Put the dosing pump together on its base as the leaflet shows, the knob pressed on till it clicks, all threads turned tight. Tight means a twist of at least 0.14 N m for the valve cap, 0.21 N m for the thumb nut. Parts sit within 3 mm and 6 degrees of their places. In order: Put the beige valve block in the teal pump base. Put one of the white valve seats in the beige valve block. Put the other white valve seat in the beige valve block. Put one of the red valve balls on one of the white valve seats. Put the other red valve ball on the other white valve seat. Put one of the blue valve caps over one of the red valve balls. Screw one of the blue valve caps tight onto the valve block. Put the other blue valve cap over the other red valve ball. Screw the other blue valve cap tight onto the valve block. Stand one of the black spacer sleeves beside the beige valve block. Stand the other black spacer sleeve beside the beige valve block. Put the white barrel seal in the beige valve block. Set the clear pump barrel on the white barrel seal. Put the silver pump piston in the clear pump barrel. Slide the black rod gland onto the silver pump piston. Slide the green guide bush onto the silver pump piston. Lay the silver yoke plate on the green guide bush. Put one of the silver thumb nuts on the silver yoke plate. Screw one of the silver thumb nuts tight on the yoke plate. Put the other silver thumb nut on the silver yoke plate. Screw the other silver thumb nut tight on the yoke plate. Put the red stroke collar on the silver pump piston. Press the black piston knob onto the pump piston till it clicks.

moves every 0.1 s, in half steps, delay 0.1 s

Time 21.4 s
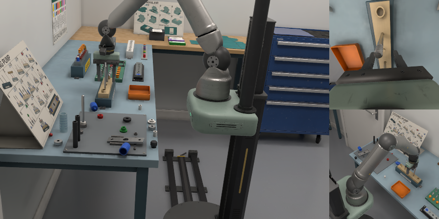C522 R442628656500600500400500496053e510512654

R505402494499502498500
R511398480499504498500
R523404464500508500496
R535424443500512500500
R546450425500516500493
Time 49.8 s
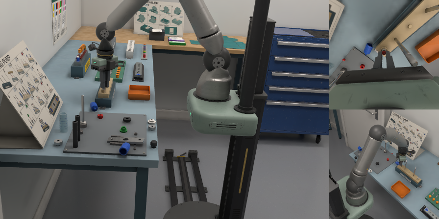C522 R444629630500600500561500579011e511509634

hold
hold
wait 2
R500482500
R499462498
R498442492
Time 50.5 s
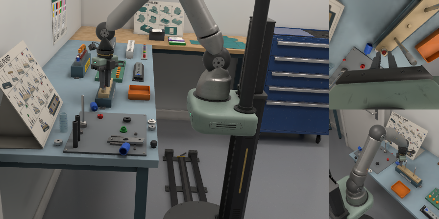C522 R444628630500600500562500579020e512509634

R492434480500500500503
R480452456
R470476430
R462502409
R456516396500500500503
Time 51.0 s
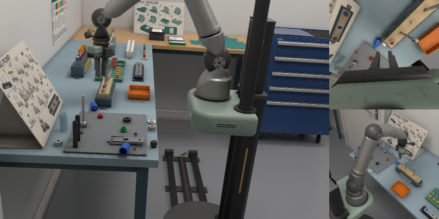C522 R440615620500600500562500579023e515507630

R454524391
R456528394
R462542407
R469560424e450548465
R478574448
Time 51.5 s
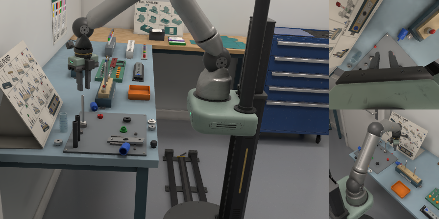C522 R428622592501600500562500579026e501517618

R487578471
R494562487
R497540497
R500520500
R500510500
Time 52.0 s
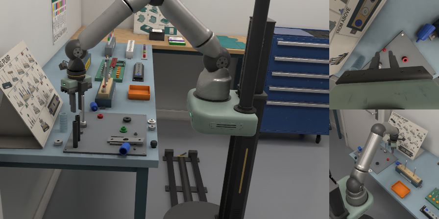C522 R425639584500600500562500579026e492527613

hold
hold
hold
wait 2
R501516502
R501530502
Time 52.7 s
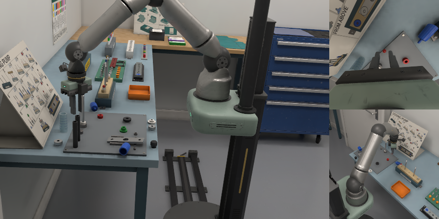C522 R425640584500600500562500579026e492528613

R500530500
R502522499
R500512500
R500504500
R500500500
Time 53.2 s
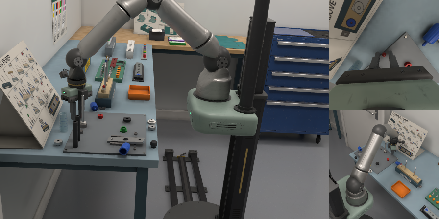C522 R425647584500600500562500579026e489531612

R500500500500500500474
hold
hold
hold
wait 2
R500484500
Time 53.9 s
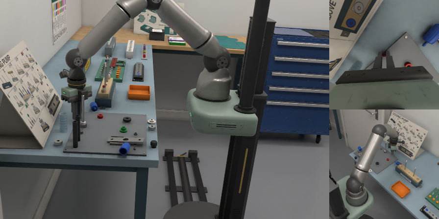C522 R425647584500600500562500579011e489531612

R501466502
R501442510
R503424524
R509418552500504500500
R514426575
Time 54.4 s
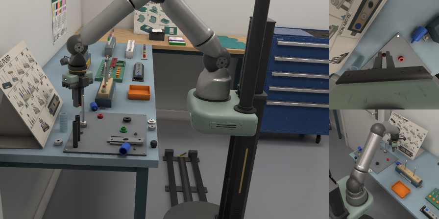C522 R425632588500600500562500579011e494525615

R515434590500504500500
R514438596500506500500
R517440597502506499500
R517442597502504499500
R517444597499504498500
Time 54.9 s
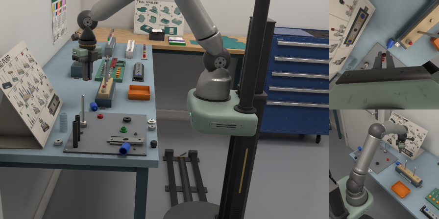C522 R429616611499600500565501576011e507512627

R515442598499506498500
R515442598502506499500
R515442598502506499500
R517444599500506500500
R517448599500504500500
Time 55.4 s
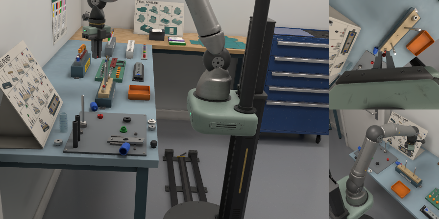C522 R435598641500600500570500572011e517506636

R517456604500504500500
R515472604500506500500
R515500598500506500500
R515528585502504499500
R511558565502504499500
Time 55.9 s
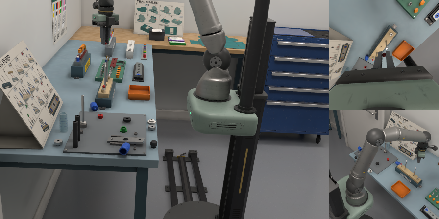C522 R440592669500600499573501568011e522504643

R507578544
R504588526
R502590514
R500590506e465522521
R501582502
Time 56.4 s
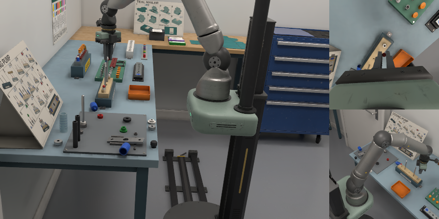C522 R441614678500600500574500567011e514509648

R500560500
R499538498
R499520498
R500508500
hold
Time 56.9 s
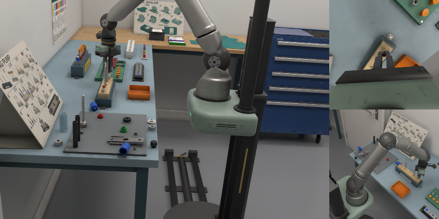C522 R441627678500600500574500567011e508513651

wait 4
R500502500
R500506500
R500508500
R500506500
R500506500
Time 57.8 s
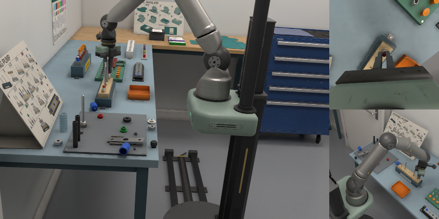C522 R441628678500600500574500567011e507513652

R500508500
hold
hold
R500502500500500500510
R500502500500500500509
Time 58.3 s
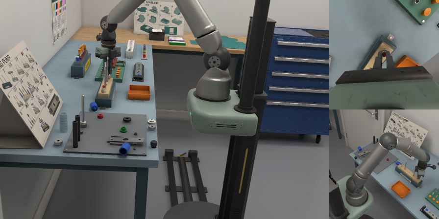C522 R441629678500600500574500567011e507514652

hold
hold
hold
hold
R500484500
R500464500
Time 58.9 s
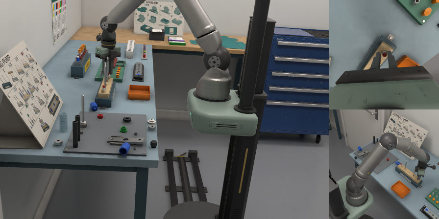C522 R441629678500600500574500567020e507514652

R500438500
R500418500
R501400498500502500500
R502392491502502499503
R499396477507504502500
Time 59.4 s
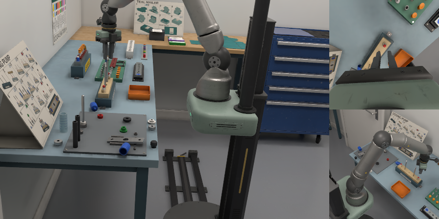C522 R441611678500600500574500567020e515508649

R499406461509506503504
R499434440514510504500
R498464423519514507503
R498498409524514510500
R498524402524516511504
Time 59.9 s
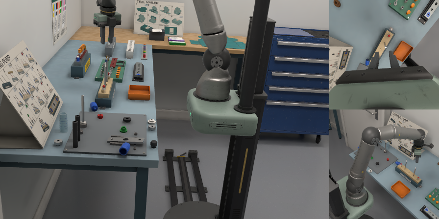C522 R441589662495599514580495559028e527502639

R496542403522516512500
R497552407522514512503
R498556409522514512500
R498556409521514513503
R498556411521514513500
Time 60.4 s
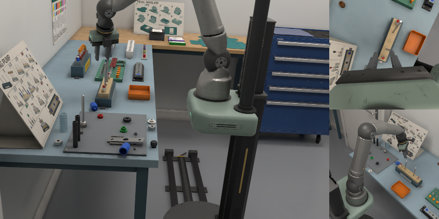C522 R440602636488592537588493546038e525502628

R498556411521514515503
R498560411520514517500
R499562415519514515500
R497568434516510512500
R494576454512508511503
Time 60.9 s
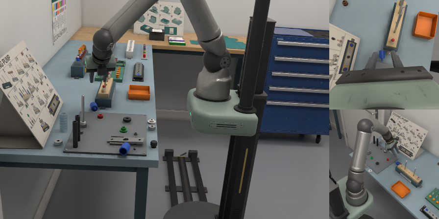C522 R439619612482581556594497534041e514511609

R494580479507506508500e458548456
R494578495504502505500
R493558506
R498534507
R500518506500500500500
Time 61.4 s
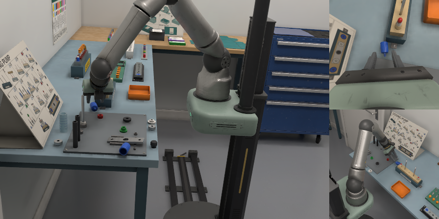C522 R438637608480577561595500531044e504524597

R499508504
hold
hold
hold
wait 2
R498510507
